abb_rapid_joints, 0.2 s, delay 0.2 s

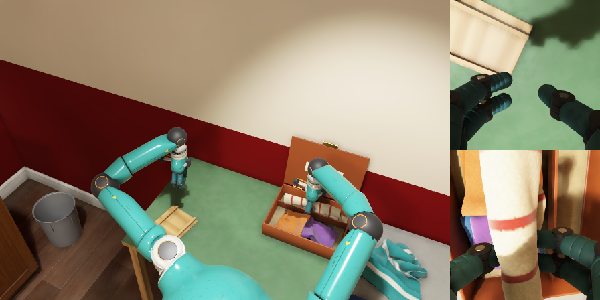R joints 151 44 -112 74 121 -75 47, 615 -57 131, 10 1 -99, 99 7 10, 6, tips 0 -14 129, 12 8 131, -12 9 131. L joints 137 110 -85 107 -71 103 44, 436 422 175, 1 0 -100, 97 26 1, 25, tips 0 21 145, 12 -20 146, -12 -21 146. Torso joints 299. Base. Camera -437 -284 1336, 65 38 -66, 51 -86 0
T_ROB_R: MoveAbsJ [150.9,44.1,-111.6,74.0,121.5,-75.0,47.5], vmax, fine, tool0;
T_ROB_R: g_MoveTo 5.6;
T_ROB_R: Set_thumb [0.0,-14.3,128.6];
T_ROB_R: Set_index [11.5,8.2,130.6];
T_ROB_R: Set_middle [-11.5,8.6,130.5];
T_ROB_L: MoveAbsJ [136.8,109.7,-84.6,107.3,-70.8,102.6,43.9], vmax, fine, tool0;
T_ROB_L: g_MoveTo 24.7;
T_ROB_L: Set_thumb [0.0,21.5,145.3];
T_ROB_L: Set_index [11.5,-20.1,146.3];
T_ROB_L: Set_middle [-11.5,-20.5,146.2];
Set_torso [299.2];
Set_base [0.0,0.0,0.0];

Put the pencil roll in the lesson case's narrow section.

T_ROB_R: MoveAbsJ [150.5,44.1,-111.8,74.4,120.6,-74.0,47.9], vmax, fine, tool0;
T_ROB_R: g_MoveTo 0.0;
T_ROB_R: Set_thumb [0.0,-10.6,126.7];
T_ROB_R: Set_index [11.5,4.2,128.2];
T_ROB_R: Set_middle [-11.5,5.8,128.8];
T_ROB_L: Set_thumb [0.0,21.5,145.2];
T_ROB_L: Set_index [11.5,-20.8,146.3];
T_ROB_L: Set_middle [-11.5,-20.6,146.1];
